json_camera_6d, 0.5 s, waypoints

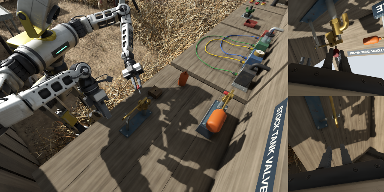R -163 81 620, 35 83 44, 68 10 -73, 24. L -32 -52 772, 31 88 -35, 89 -40 -21, 16. Base. Camera 731, 8 -65 -76
{"right": {"position": [-0.163, 0.081, 0.620], "rotation": [0.649, -0.549, 0.527, 0.676, 0.099, -0.730], "gripper": 0.024}, "left": {"position": [-0.032, -0.052, 0.772], "rotation": [0.327, 0.246, 0.912, 0.893, -0.397, -0.213], "gripper": 0.016}, "base": [0.000, 0.000, 0.000]}

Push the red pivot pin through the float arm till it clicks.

{"right": {"position": [-0.163, 0.082, 0.620], "rotation": [0.649, -0.549, 0.527, 0.676, 0.099, -0.730], "gripper": 0.024}, "left": {"position": [-0.068, -0.021, 0.766], "rotation": [0.019, 0.526, 0.850, 0.762, -0.558, 0.328], "gripper": 0.000}, "base": [0.000, 0.000, 0.000]}
